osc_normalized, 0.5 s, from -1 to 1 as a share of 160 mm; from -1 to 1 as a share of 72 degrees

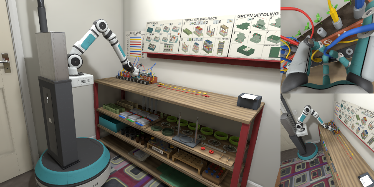R 734 -66 843, 83 13 -54, -53 -9 -84, 10, tips 0 -14 133, 112 -36 129, 11 7 131, -11 7 131, -113 -37 129. Base. Camera -622 -1312 1173, 71 65 -27, 68 -74 2

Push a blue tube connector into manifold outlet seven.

[0.000, 0.000, 0.000, 0.000, 0.000, 0.000, 0.55, 0.000, 0.000, 0.000, 0.000, 0.000, 0.000, -0.015, 0.029, 0.007, 0.012, 0.028, 0.002, -0.005, -0.001, -0.006, 0.000, 0.000, 0.000]
